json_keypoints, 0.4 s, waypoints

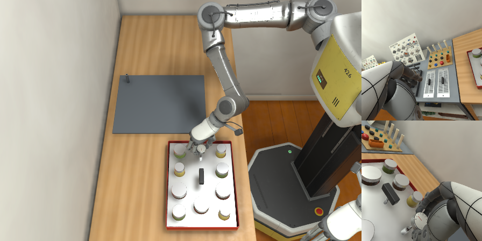R 583 6 124, 0 0 -100, 99 15 0, 31, tips 15 26 134, 26 73 135, 7 73 135, -12 46 60. L 384 449 362, 0 0 -100, -95 -30 0, 104, tips 9 10 133, 25 -112 135, 6 -113 135, -11 -113 131. Base. Camera 809 595 1268, -13 -54 -83, -97 24 0
{"right": {"points": [583.1, 6.1, 244.5, 557.4, 2.2, 124.6, 607.8, 9.9, 124.4], "thumb": [14.5, 25.7, 133.8], "index": [26.0, 72.5, 135.3], "middle": [7.1, 73.3, 135.1], "ring": [-11.5, 46.2, 60.0]}, "left": {"points": [384.2, 449.6, 481.7, 324.9, 430.8, 361.8, 443.0, 467.6, 361.6], "thumb": [8.8, 9.9, 133.1], "index": [24.9, -112.5, 134.8], "middle": [6.5, -112.6, 135.3], "ring": [-11.4, -113.2, 131.3]}, "base": [0.0, 0.0, 0.000]}

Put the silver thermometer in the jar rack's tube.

{"right": {"points": [582.4, 5.7, 211.4, 564.1, 3.0, 91.5, 600.0, 8.5, 91.3], "thumb": [15.2, 38.8, 131.2], "index": [24.9, 65.8, 133.7], "middle": [6.8, 66.8, 133.0], "ring": [-11.5, 46.0, 60.2]}, "left": {"points": [384.3, 449.3, 481.7, 325.0, 430.6, 361.9, 443.1, 467.3, 361.6]}}
